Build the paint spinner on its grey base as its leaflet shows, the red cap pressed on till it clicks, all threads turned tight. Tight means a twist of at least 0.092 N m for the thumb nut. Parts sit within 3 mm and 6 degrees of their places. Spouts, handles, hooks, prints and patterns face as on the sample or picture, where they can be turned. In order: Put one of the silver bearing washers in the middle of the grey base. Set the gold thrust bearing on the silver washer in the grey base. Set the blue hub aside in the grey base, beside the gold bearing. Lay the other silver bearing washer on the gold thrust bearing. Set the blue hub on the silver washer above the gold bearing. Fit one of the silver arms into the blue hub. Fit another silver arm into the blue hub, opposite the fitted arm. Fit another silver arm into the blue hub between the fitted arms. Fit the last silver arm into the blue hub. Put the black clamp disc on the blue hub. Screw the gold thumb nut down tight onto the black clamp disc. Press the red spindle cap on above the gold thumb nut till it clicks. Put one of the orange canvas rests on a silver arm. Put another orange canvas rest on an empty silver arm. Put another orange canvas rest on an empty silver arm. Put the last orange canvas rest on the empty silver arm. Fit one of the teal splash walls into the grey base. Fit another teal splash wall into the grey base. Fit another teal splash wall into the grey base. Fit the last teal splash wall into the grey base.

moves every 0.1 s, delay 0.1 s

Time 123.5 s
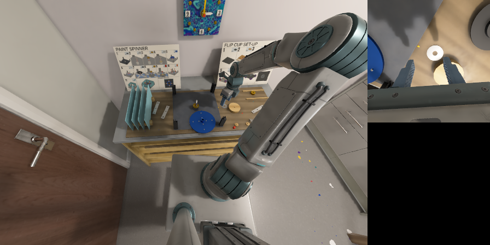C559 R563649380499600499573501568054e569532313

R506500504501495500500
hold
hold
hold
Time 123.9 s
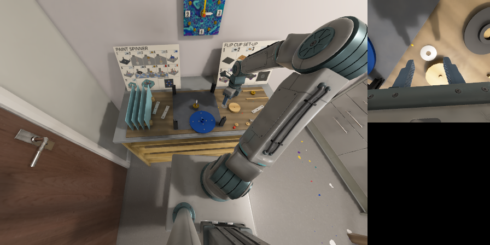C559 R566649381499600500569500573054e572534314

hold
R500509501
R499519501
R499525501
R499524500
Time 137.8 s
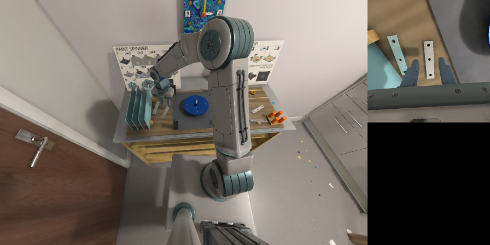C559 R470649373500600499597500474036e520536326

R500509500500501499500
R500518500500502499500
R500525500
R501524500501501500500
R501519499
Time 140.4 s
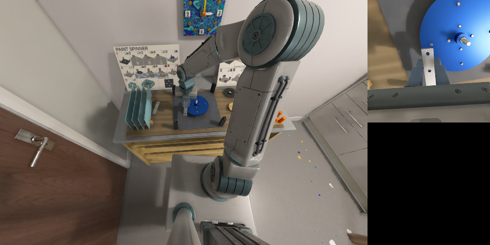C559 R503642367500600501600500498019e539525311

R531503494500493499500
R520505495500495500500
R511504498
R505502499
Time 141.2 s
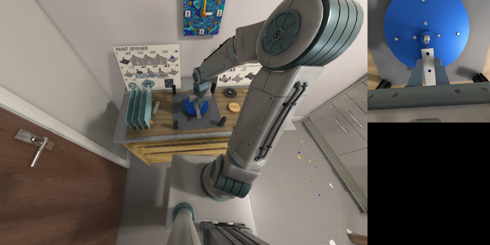C559 R518644364500600501600500509019e544523307

R500506501499500500500
R500510501
R500511502499501500500
R500509501
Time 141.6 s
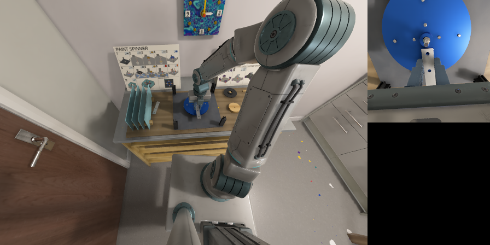C559 R518647365500600500600500508019e544524309

R500507500
R500507500
R500505500
hold
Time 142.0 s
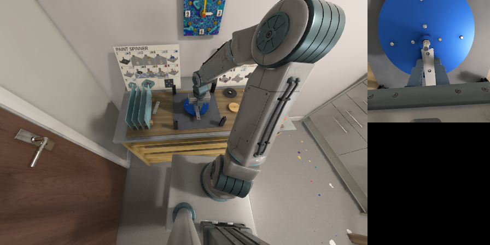C559 R518650365500600499600500508019e544526312

hold
R500501500500500500516
hold
hold
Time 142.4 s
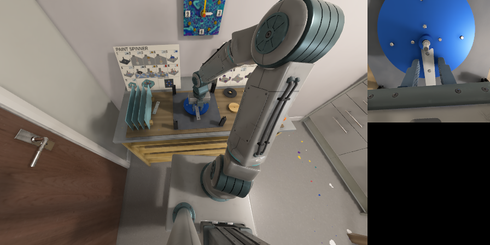C559 R518650365500600500600500508035e544526312

hold
R500496500
R501488500
R511483501500503500500
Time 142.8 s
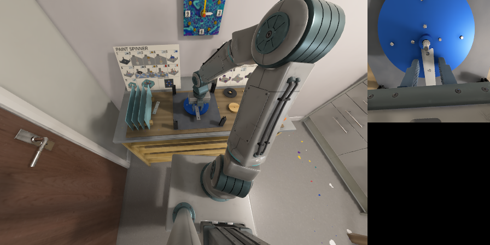C559 R518649365500600500600500508035e544526312

R528486502500509500500
R544492503500514500500
R553497503500517500500
R556499504500519500500
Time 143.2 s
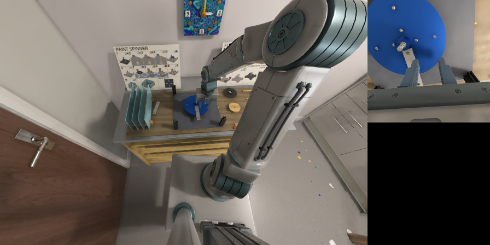C559 R530644366500600500600500494035e547523306

R557500504500519500500e520502496
R557501504500519500500
R557501504500519500500
R556500504500519500500
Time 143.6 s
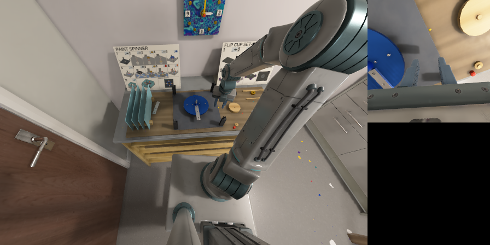C559 R553644367500600500595500468035e554524304

R556500504500519499500
R557500504500518499500
R557501504500518500500
R556501504500519500500
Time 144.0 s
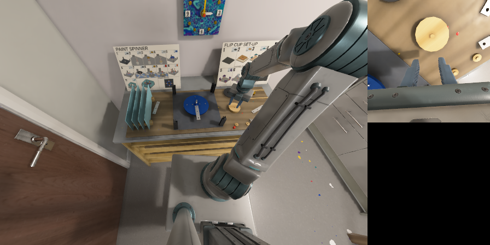C559 R575644369500600500584500445035e561525305

R556501504500519500500
R555501504500518499500
R555501504500518499500
R550503504500517499500e523513506
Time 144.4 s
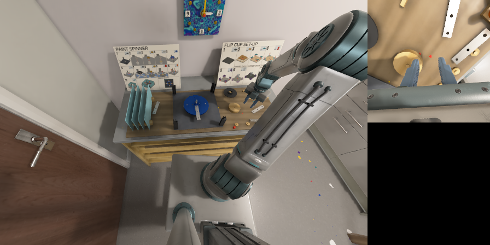C559 R598645371500600500567500426035e569530308

R541507503501514500500e522513506
R530509502501510500500e517512506
R520509501500506500500
R510507501500503499500
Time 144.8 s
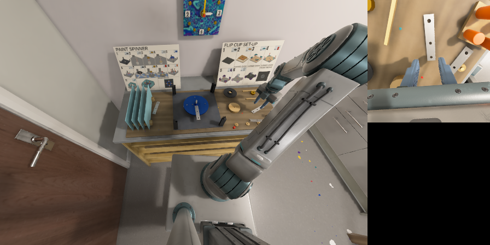C559 R613647372500600500552500415035e577535311

R504504500
hold
R500499500500500500500
hold
R500502500
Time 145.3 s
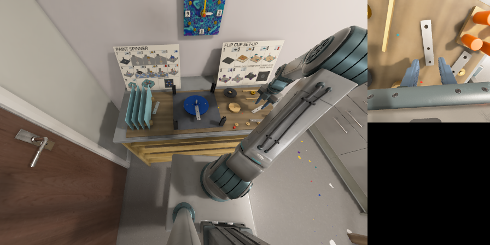C559 R615649372500600500551500414035e579536312

R500510500
R500518500
R500523500
R500524500500499500500
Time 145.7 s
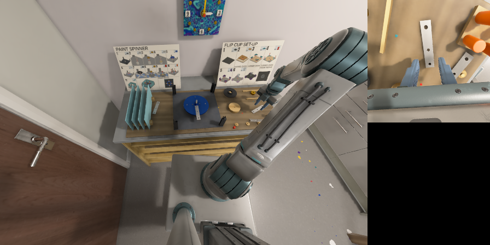C559 R615652372500600500551500414035e580538313

R500520500
R500516500
R500508500
R500503500
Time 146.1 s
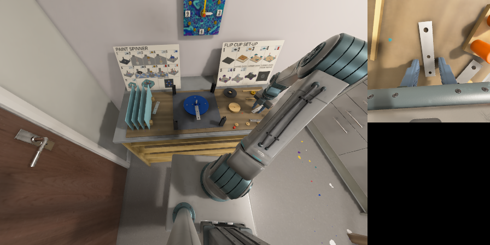C559 R615660372500600500552500414035e582541316

hold
hold
R500500500500500500477
hold
hold
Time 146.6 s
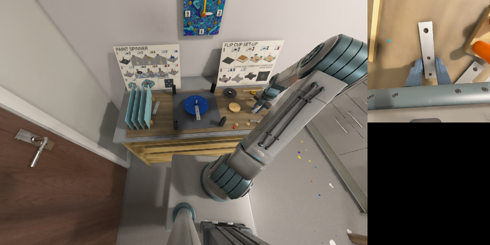C559 R615661372500600500552500414020e582542317

hold
R499495500
R498487500500499500492
R489477502500496500500
R474471504500492500500
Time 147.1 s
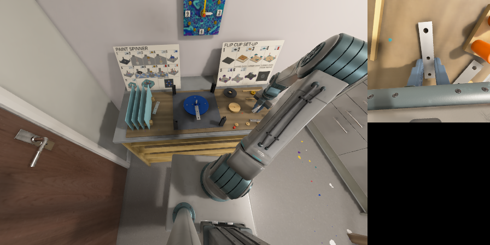C559 R615659372500600500552500415020e581541316

R460469506500488500500
R452471508500485500500
R448477508500483500500
R444485509500482501500
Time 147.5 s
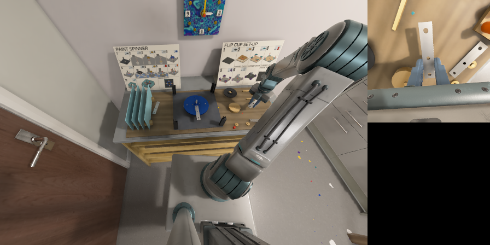C559 R601647374501600500564500423020e573533312

R442491509500481501500e482491498
R442496509500481500500e484494501
R442498509500481500500
R442499509500481500500
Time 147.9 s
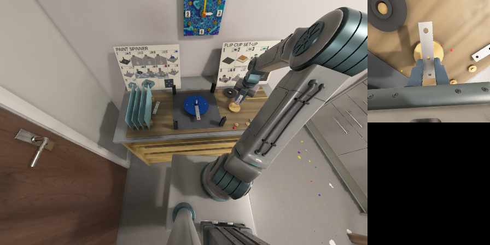C559 R579643378500600500582500442020e564529310

R442499509500481500500
R442499509500482500500
R442499509500482501500
R442499509500481501500
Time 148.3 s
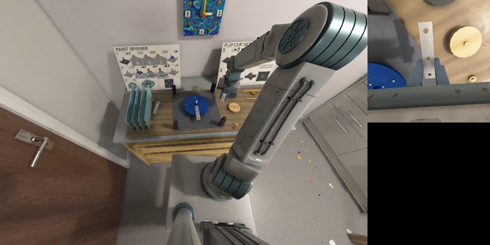C559 R555643381500600500594500465020e557528313

R443500509500481500500
R443500509500482500500
R447500508500484500500e487507514
R455502507500486500500
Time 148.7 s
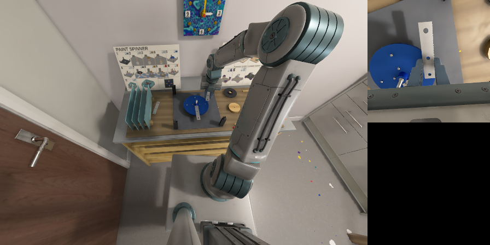C559 R532643385500600500600500490020e550530318

R467503505500489500500
R477504504500492501500
R487504502500495501500
hold
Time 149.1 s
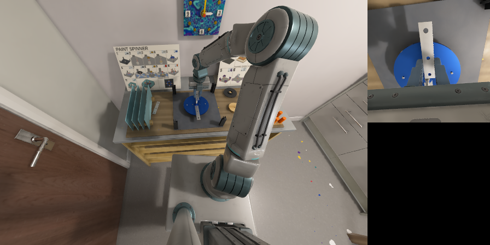C559 R518644387500600500600500507020e546532322

hold
hold
R501505499
R501510498500501499500
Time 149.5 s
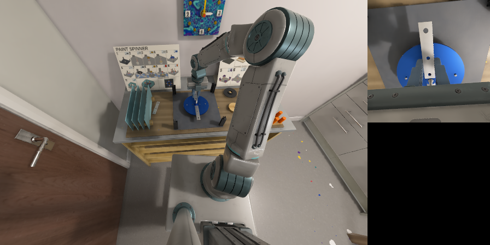C559 R516644387500600500600500509020e546533323

R500512498
R500509499
R500508500
R501507500
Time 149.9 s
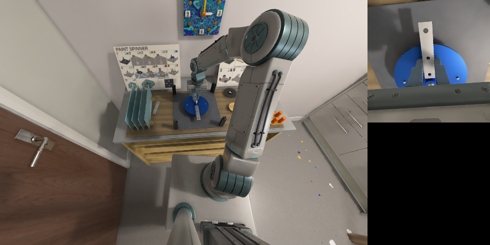C559 R516649387501600500600499508020e545534325

hold
hold
R500501500499500500515
hold
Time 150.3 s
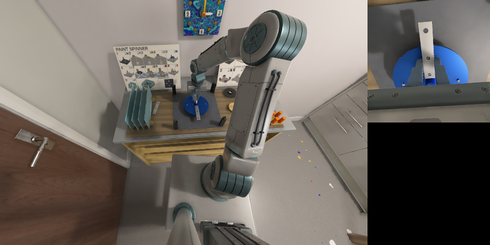C559 R516650387500600500600500508020e545535326

hold
R500501500
R500500500
R500493500
R498485500501500500500
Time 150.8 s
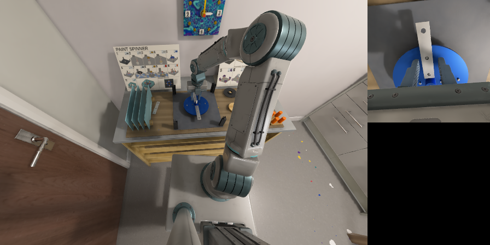C559 R516650387500600499600500508035e545535326

R487476498501502500500
R475472496500503500500
R462471495500505500500
R456473494500506500500
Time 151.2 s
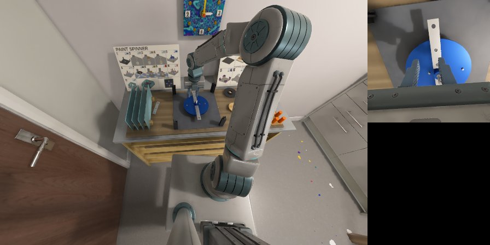C559 R510640386500600500600500505035e543532322

R452479493500506500500
R449486493500506500500
R448493493500507500500e479505506
R447497492500507501500
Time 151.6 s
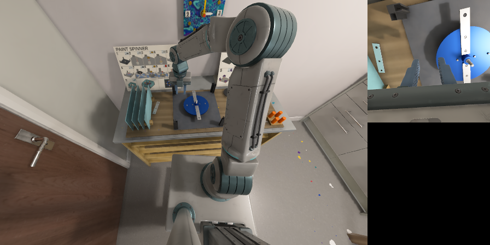C559 R490633383501600500600499496035e534530320

R449499493500507501500
R451501493500507500500
R458503494500506500500
R466504495500504500500
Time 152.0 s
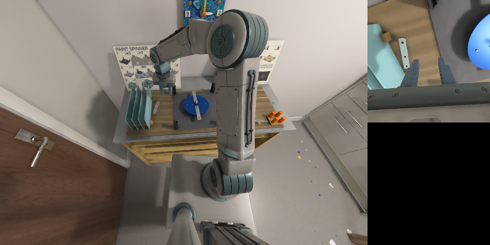C559 R470633380500600500599500486035e525533323

R477504497500503500500
R485505498
R493504499
hold
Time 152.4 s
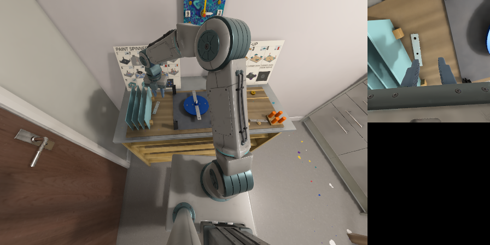C559 R461635379501600500598499483035e519536325

R500499500
hold
hold
R500509499500501501540
R500519499500501501540
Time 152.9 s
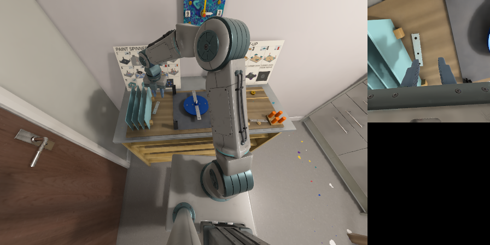C559 R461635379500600500599500483036e518536325

R500530500500501500540
R499534500500500500519
R500537500
R501536500
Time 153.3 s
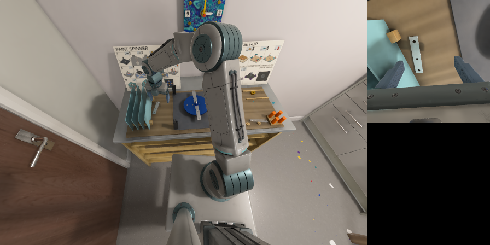C559 R461646379500600500598500482094e516539328

R500531500
R499524500e497511511
R500518500
R501513500
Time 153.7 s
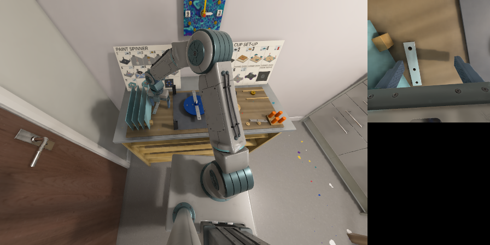C559 R461658379500600500598500482094e514545333

R501508499
hold
hold
hold
R500500500500500500460
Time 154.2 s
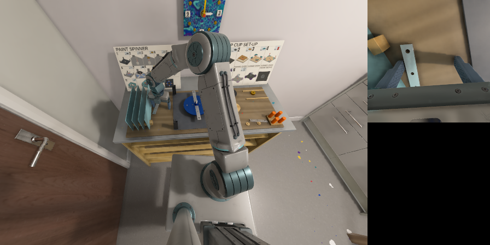C559 R461661379500600500598500482094e513546335

R500500500500500500460
R500500500500500500460
R500500500500500500460
R500500500500500500471
